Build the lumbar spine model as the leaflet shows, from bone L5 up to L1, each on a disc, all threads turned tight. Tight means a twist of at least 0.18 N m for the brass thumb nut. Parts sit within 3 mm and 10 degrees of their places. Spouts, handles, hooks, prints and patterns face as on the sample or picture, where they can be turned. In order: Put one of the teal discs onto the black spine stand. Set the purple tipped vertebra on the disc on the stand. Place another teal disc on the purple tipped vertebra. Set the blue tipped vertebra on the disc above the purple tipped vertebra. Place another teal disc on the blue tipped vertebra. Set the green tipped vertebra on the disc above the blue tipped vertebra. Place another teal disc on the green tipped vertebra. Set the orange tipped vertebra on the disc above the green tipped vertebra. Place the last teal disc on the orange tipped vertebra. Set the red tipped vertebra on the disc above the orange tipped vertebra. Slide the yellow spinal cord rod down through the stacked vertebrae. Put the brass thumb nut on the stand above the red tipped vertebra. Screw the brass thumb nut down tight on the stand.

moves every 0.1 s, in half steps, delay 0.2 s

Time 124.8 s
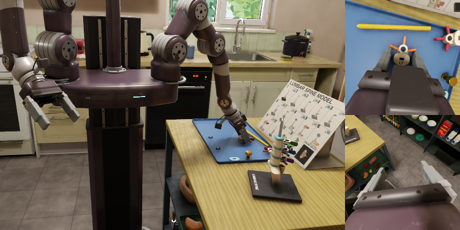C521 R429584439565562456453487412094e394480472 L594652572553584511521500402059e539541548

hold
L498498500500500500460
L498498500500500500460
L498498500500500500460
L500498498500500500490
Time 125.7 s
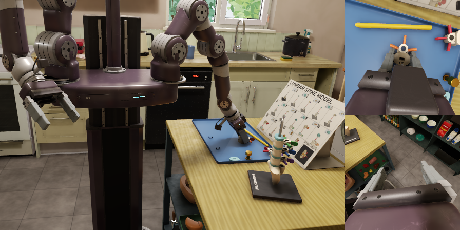C521 R429584439565562456453487412094e394480472 L594653572553584511521500402043e539542548

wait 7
L498484498e506482506
Re496498494 L498468496e512464507
L499444492
L495426480
L489410461
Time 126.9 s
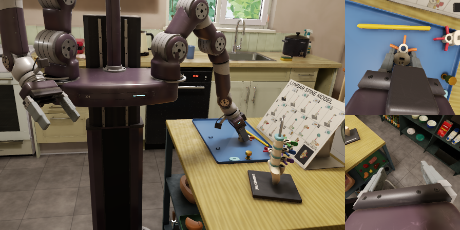C521 R429584439565562456454487412094e394480471 L594649572553584512521500402043e540535548

L484404445500502500500
L484402437
L487404433498504500500
L489406429498504500500
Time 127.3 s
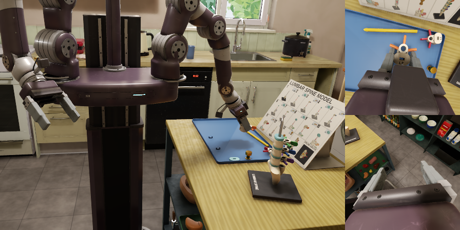C521 R429584439565562456453487412094e394480471 L592630564553584512521501402043e534517539

L491408427498506500500
L493410423500506500500
L495410421498508500500
L498414416498510500500
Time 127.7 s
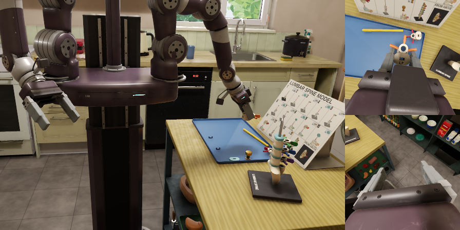C521 R429584439565562456453487412094e394480471 L589611549554584510518500402043e525501528

L504414414498510500500
L512420411500510500500
L517422405500512498500
L519434397498512500500
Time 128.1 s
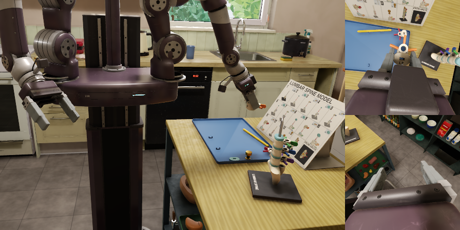C521 R429584439565562456453487412094e394480471 L589594532553584507513500401043e521485521

L524444391498512500500
L534456390498510500500
L538466390498510500500
L533482398498510500500
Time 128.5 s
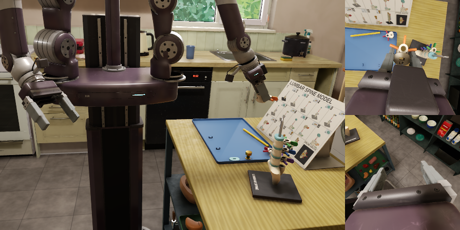C521 R429584439565562456453487412094e394480471 L594580509554584502505500400043e527473513

L524494407498512500500
L516504415500516500500
L509508422500518500500
L504506438498516498500
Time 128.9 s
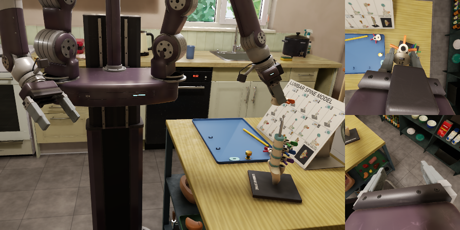C521 R429584439565562456453488412094e394480471 L599579492554584499498500400043e533472504

L503502456498512498500
L502500476498508500500
hold
hold
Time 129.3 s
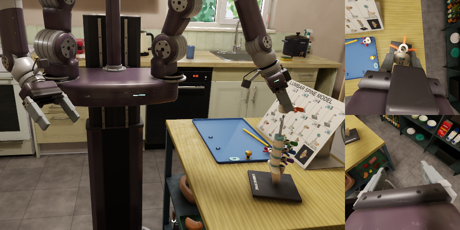C521 R429584439565562457453488412094e394480471 L600580480554584493488500401043e535474500

L498498502
hold
hold
hold
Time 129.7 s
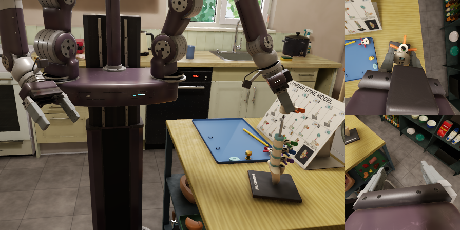C521 R429584439565562457453488412094e394480471 L600580480553584493487499401043e535474500

hold
hold
L498500502
hold
L498498502
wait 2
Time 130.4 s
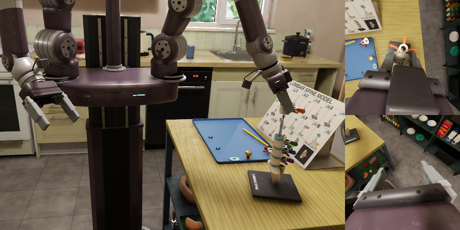C521 R429584439565562457453488412094e394480471 L600580480553584493487499401043e535474500

L498500500
L498504500
L498506500
L500506502
L500508502
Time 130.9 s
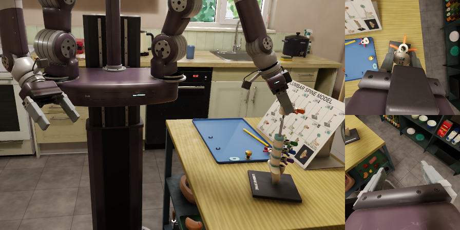C521 R429584439565562457453488412094e394480471 L600581480553584493487499401043e535474500

L498508502
L498508500
L498508500
L498510502
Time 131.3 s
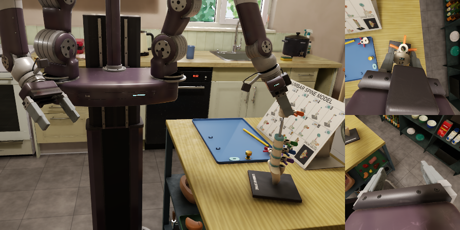C521 R429584439565562457453488412094e394480471 L600583480553584492487499401043e536476500

L498508502
L498508500
L498508500
L498508502
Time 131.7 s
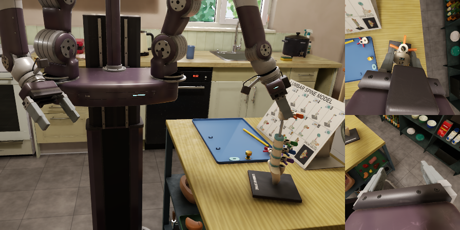C521 R429584439565562457453488412094e394480471 L600586480553584493488499401043e537478499

L498508502
L498510502
L498510500
L498508500
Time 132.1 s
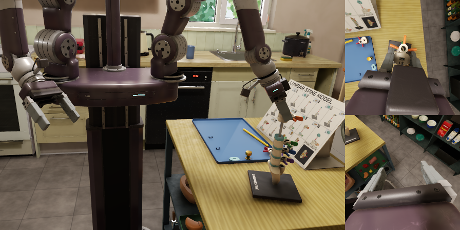C521 R429584439565562457453488412094e394480471 L600588480553584492487499401043e538479499

L498506502
L498504502
hold
hold
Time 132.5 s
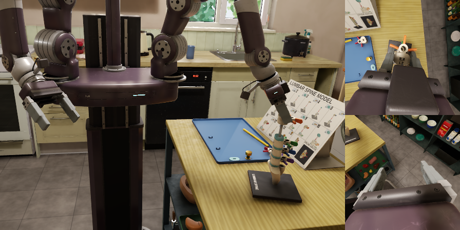C521 R429584439565562457453488412094e394480471 L600590480553584492487499401043e539480498

L498508500
L498518500
L498534502
L498544502
L498540502
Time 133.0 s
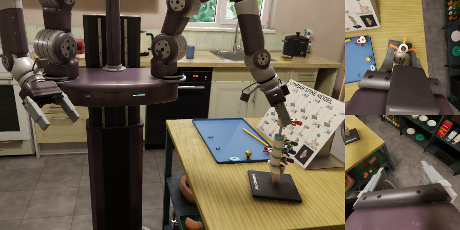C521 R429584439565562457453488412094e394480471 L600593480554584493487499401043e541484497

L498530500
L498518500
L498512500500500500516
hold
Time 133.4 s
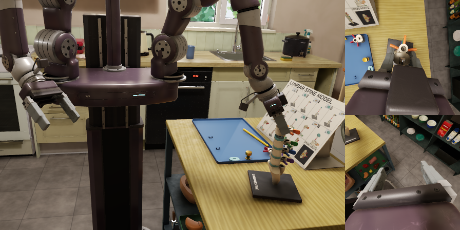C521 R429584439565562457453488412094e394480471 L600601480553584492487499401043e545489496

hold
L498498502
hold
hold
hold
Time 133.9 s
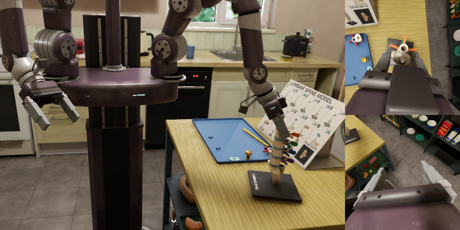C521 R429584439565562457453488412094e394480471 L600602480553584493487499401059e545490495

L488492501
L474484504
L455474507
L441468510500498500500
L443478516500490500500
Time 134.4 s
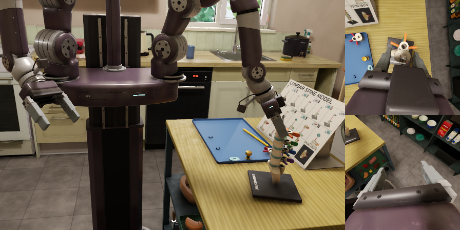C521 R429584439565562457453488412094e394480471 L597600480553584493487499401059e541487496

L452494525500482500500
L472512532500472500500
L486526535500466500500
L491532537502462500500
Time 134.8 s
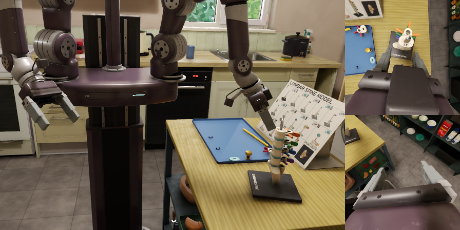C521 R429584439565562456453488412094e394480471 L586597484554584497496499400059e536483496

L491532537502462500500
L491530537500462500500
L491530537500462500500
L489532537500460500500
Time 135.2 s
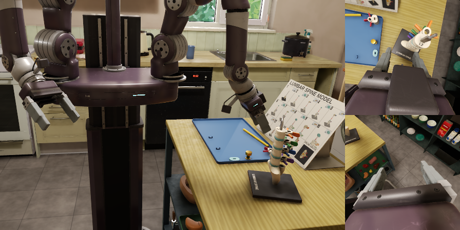C521 R429584439565562457453488412094e394480471 L584605493552584513526499404059e541489492

L490532535500462500500
L490530535500462500500
L490530535500462500500
L490530535500462500500
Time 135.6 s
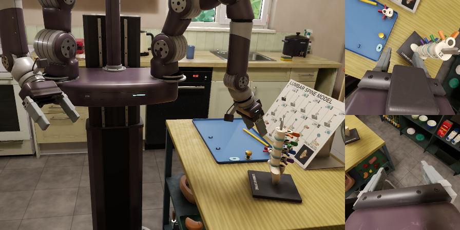C521 R429584439565562457453488412094e394480471 L583612500546584527552498415059e546495490

L488530535502462500500
L488528535502462500500
L488528533500462500500
L488530533500462500500
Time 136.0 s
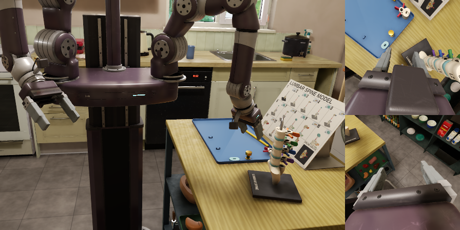C521 R429584439565562457453488412094e394480471 L580618507537584539574499432059e552501488

L488530533500464500500
L488528533500464498500
L488528531500462498500
L486530531500462500500
